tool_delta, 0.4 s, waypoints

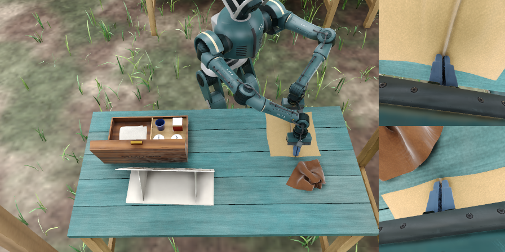R 474 1542 908, 0 96 -26, -100 1 3, 3. L 482 1543 1153, 1 100 0, -100 1 4, 2. Base. Camera 1558, -4 82 58, 100 4 0

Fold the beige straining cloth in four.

R509480463500506500503 L500480460499506500500 B500500500
